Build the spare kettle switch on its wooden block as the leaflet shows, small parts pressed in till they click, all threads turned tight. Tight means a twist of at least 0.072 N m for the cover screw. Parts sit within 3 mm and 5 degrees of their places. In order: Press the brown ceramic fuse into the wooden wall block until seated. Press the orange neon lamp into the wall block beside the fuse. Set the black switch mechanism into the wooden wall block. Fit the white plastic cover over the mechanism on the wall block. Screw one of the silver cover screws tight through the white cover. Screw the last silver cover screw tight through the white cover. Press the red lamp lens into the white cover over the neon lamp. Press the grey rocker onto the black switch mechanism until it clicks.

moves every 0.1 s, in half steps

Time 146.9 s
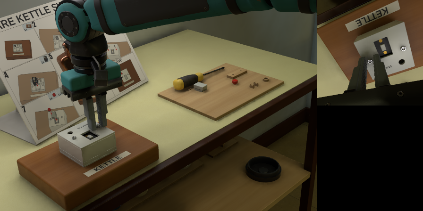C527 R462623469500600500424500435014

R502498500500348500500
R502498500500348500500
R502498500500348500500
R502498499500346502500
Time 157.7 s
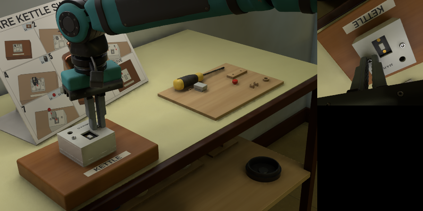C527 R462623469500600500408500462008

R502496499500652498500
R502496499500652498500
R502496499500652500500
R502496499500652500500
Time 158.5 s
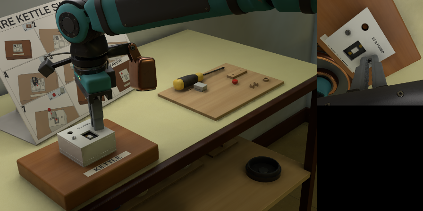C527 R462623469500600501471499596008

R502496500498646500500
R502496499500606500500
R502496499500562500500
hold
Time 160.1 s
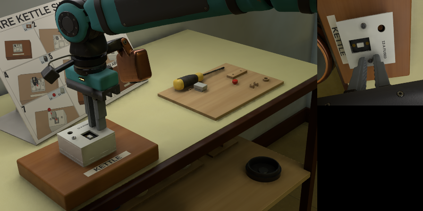C527 R462623469500600500420500560014

R502498499500360500500
R502498499500360500500
R502498500500360502500
R502498500500358502500
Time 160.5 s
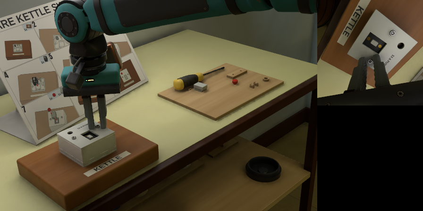C527 R462623469501600500401501487014

R502496500500358502500
R502496499500358500500
R502496499500358500500
R502498499500358500500
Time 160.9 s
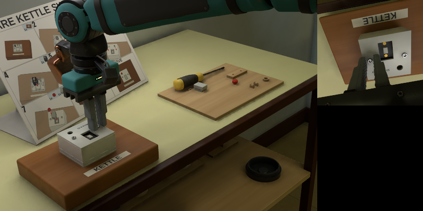C527 R462623469501600500439500421014

R502498500500358500500
R502498500500358500500
R502498500498358500500
R502498499498360500500
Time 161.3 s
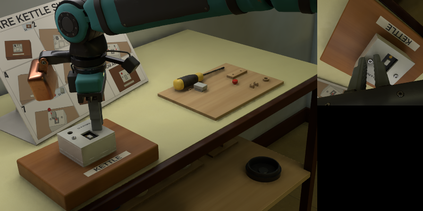C527 R462623469501600501512501401014

R502498499498360500500
R500498498500360502500
R500498500500358502500
R502498500500358500500
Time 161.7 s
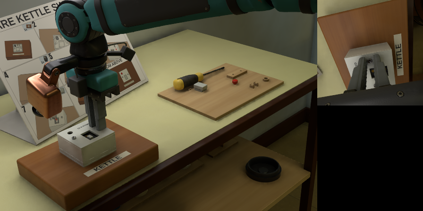C527 R462623469500600500578500437014

R502498500500358500500
R502498499500358500500
R502496499498366500500
R502496499500402500500
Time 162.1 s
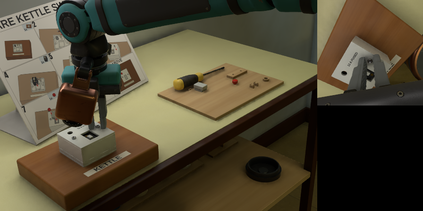C527 R462623469500600500600500501014

R502498500500444498500
hold
hold
R500498498500498500500
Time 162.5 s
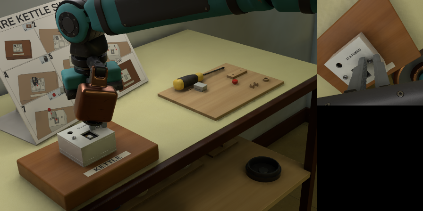C527 R462623469500600500594500534014

hold
hold
R502496500500500500486
hold
hold
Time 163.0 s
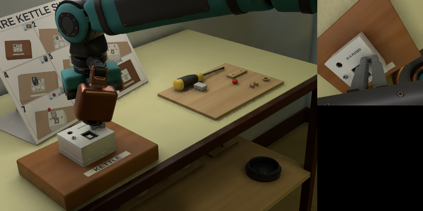C527 R462623469500600500594500534008

hold
R502498500500508500500
R502498500500544500500
R502498500500586500500
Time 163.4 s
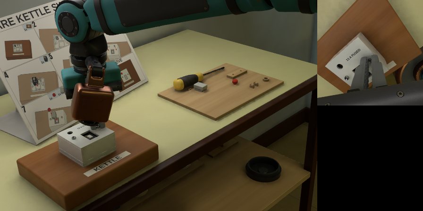C527 R462623469500600500597500523007

R502498500500618500500
R502498500502634500500
R502498500502640500500
R502498500502642500500
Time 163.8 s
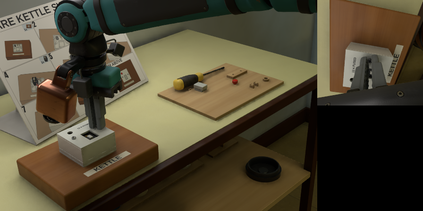C527 R462623469501600500589499453007

R502498500502642500500
R502498500502642500500
R502498500502642500500
R502498500502636500500
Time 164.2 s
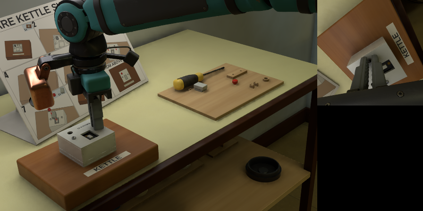C527 R462623469501600500530499405007

R502498500502612500500
R502498500502584500500
R502498499502562500500
R502498499502552500500
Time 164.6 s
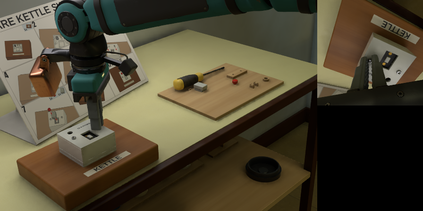C527 R462623469500600500483500401007

R502498499500548500500
R502498499500552500500
R502498499500576500500
R502498499500604500500
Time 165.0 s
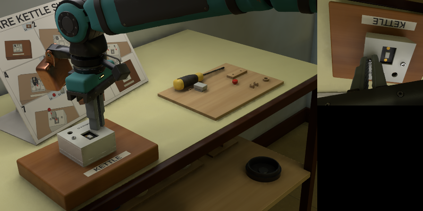C527 R462623469500600500451500413007

R502498499500626500500
R502498499500636500500
R502498499500640500500
R502498499500640500500
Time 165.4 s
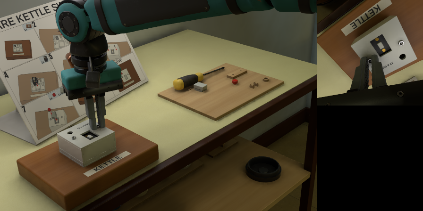C527 R462623469500600500405500468007

R502498499500500500500
hold
hold
hold
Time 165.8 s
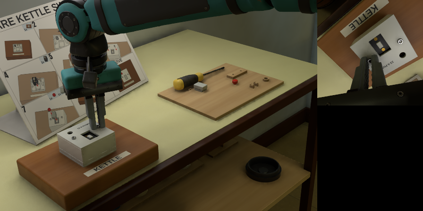C527 R462623469500600500407500462007

hold
R502498500500502500500
R502498500500532500500
R502498500500566500500
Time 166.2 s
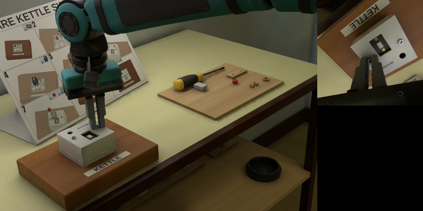C527 R462623469500600500406500467007

R502498499500592500500
R502498499500602500500
R502498499500598500500
R502498499500588500500
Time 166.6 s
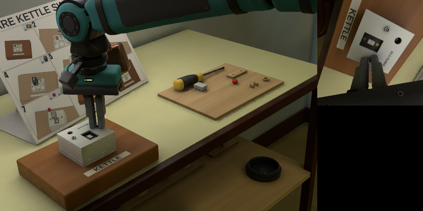C527 R462623469499600500401500513007

R502498499500570500500
R502498500500550500500
R502498500500530500500
hold
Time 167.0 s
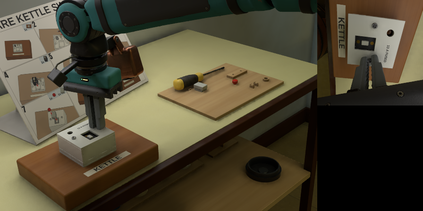C527 R462623469500600500410500545007

hold
hold
hold
R502498499500500500524
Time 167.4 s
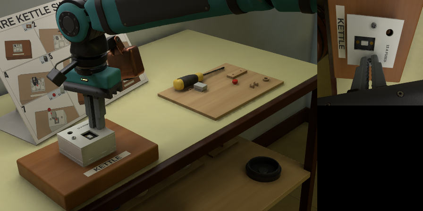C527 R462623469500600500411500546007

hold
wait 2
R500496500
R500488500
R505480503
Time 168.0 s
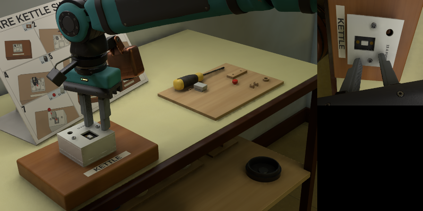C527 R462623469500600500411500546031

R522474520
R543474542500498500500
R568482568500496500500
R586492587500494500500
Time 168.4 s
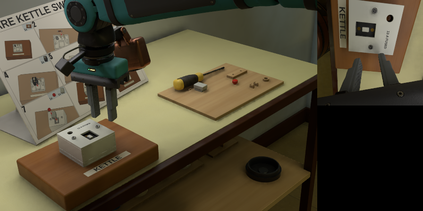C527 R467619474500600500411500545031

R597500598500492500500
R603506602500492500500
R604510604502492500500
R606514605502492499500
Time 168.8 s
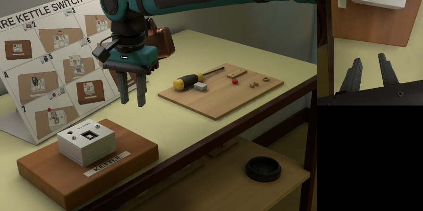C527 R480620488499600499409500542031

R605514607502492499500
R605516607502490499500
R604516606502490500500
R604518604502490500500
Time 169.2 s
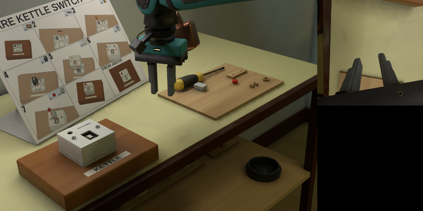C527 R499623506499600499407500536031

R604518604500492498500
R604520606500492498500
R604520606500492498500
R604520604502490499500
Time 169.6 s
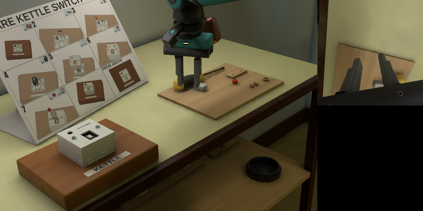C527 R515626523499600499405500532031

R604520604502490499500
R602520604502490499500
R602522604502492499500
R599522601502492500500
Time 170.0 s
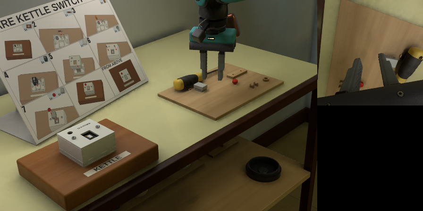C527 R531630540500600499404500527031

R589520590502492500500
R578520577
R558516558500496498500
R541512541
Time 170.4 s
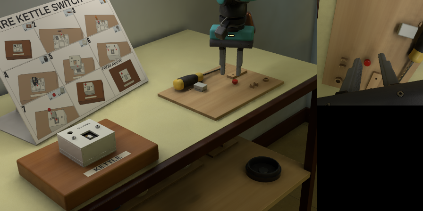C527 R544633553499600500403499524031

R525506525500498498500
R512502511
hold
hold
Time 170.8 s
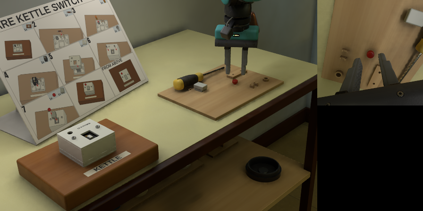C527 R547634556500600499403500523031

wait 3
R499496496
R497496495
hold
hold
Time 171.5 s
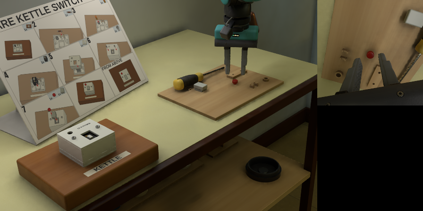C527 R547634556500600500403500523031

hold
R500508498
R500518498
R500526498
R500526498
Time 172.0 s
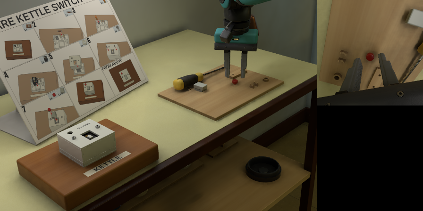C527 R547637556500600500403500523031

R500522498
R500518498
R500512498
hold
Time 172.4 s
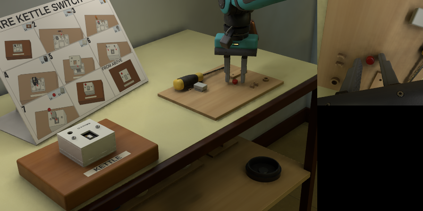C527 R547641556500600500403500523031

hold
hold
hold
R499496498502500500477
hold
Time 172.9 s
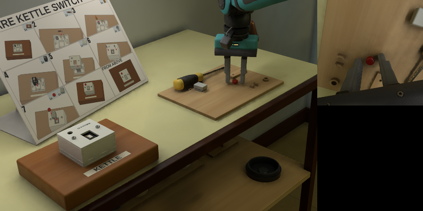C527 R547641556500600500403500523018

hold
hold
R500494498
R500488498
R492474490
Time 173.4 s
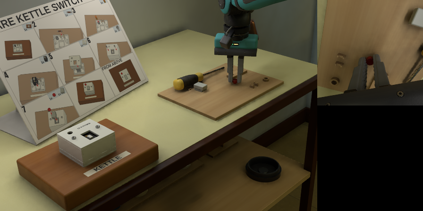C527 R547640556500600500403500523013

R478460474500498500500
R452450453500494500500
R427446430500488500500
R409450411500484500500
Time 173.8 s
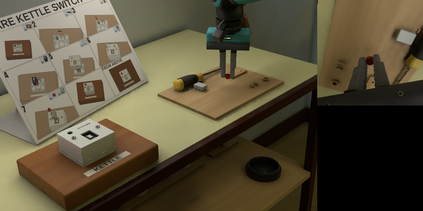C527 R539633549500600500402500519013

R398456403500482500500
R396462398500480500500
R394468397500480500500
R392472395498480501500
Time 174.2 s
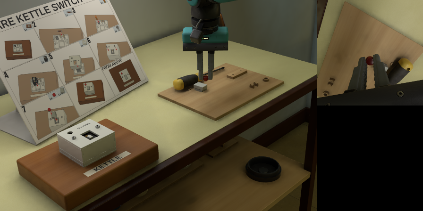C527 R522627534501600501400500509013

R392474395500480502500
R392476395500480502500
R392478395500480502500
R390478394500480502500
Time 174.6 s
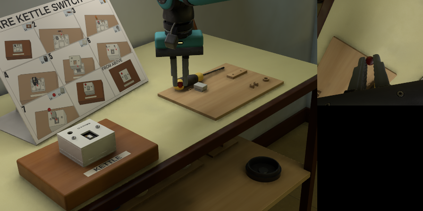C527 R505624517500600501400500498013

R390480394498482500500
R390482394498482500500
R390482394500480500500
R390482394500480502500
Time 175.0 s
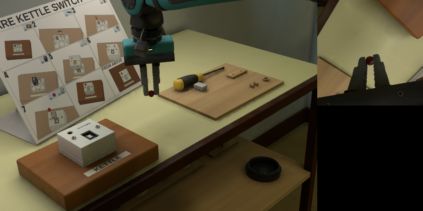C527 R488621501501600501401501487013

R390482394500480502500
R390484396500480502500
R390484396500480502500
R392486397498480501500
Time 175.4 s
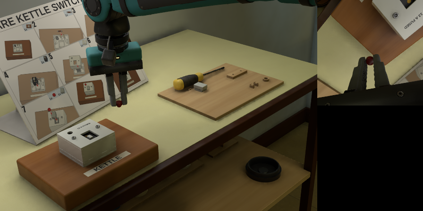C527 R470619485500600501403501476013

R392488395498482501500
R398492403498482501500
R409496411500484500500
R425502428500488500500
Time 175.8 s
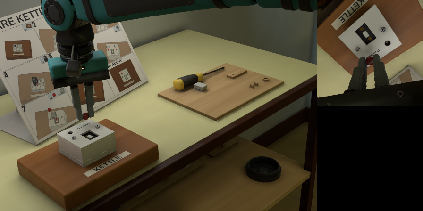C527 R456618471500600501405500468013

R443504447500492502500
R465504467
R482502481
R494500492
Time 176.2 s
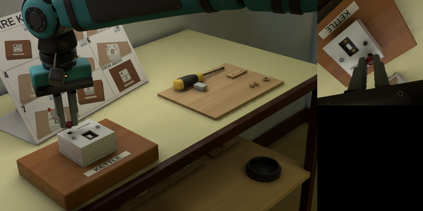C527 R449619465500600501406500465013

hold
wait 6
R504498501
hold
hold
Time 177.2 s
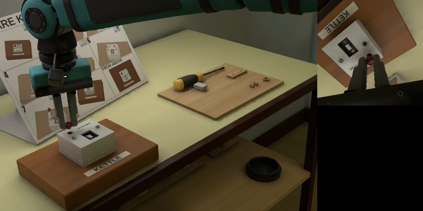C527 R448619464500600500406500465013

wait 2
R504500501
R504504499
R502508499
R502510499
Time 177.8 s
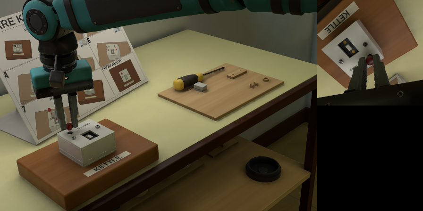C527 R449620464500600500406500465013

R502510499
R502508500
R502506500
hold
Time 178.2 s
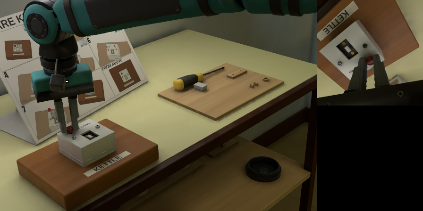C527 R449622464500600500406500465013

R502504500
hold
R502504499
R502504499
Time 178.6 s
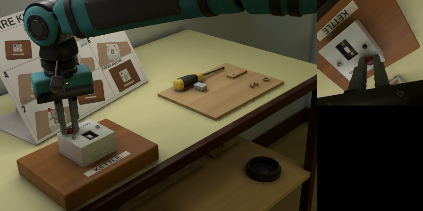C527 R449623464500600500406500465013

hold
R502498500
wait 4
R502498499
hold
R502502499
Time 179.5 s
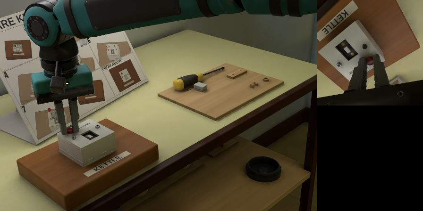C527 R449623464500600500406500465013

R502506499
R502510499
R502514500
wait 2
R502510500
R502506500
R502502500
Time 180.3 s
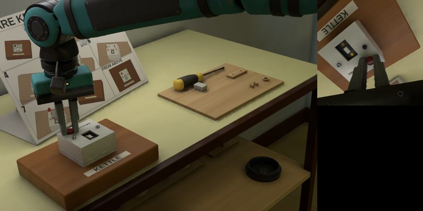C527 R449623464499600500406499465013

R502500499
hold
R502500499500500500500
hold
hold
R502498499
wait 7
R502498499500500500524
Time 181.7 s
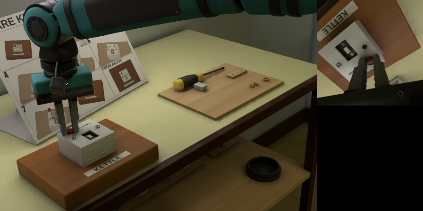C527 R449623464500600500406500465014

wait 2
R502496500
hold
R502492500
R502482500
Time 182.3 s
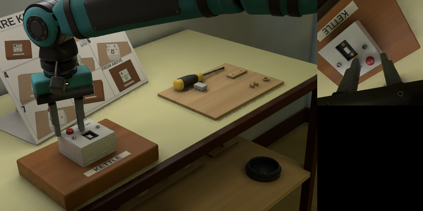C527 R449623464500600500406500465037

R513470514500498500500
R531460532500496500500
R555464559500492500500
R578474585500488500500
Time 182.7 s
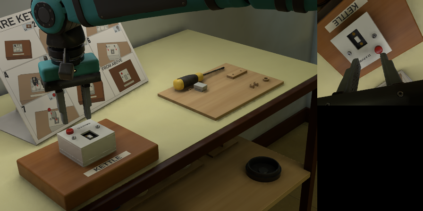C527 R453617470500600500407500462037

R592488601500484500500
R601500609500482500500
R602508612500482500500
R602514612500482500500
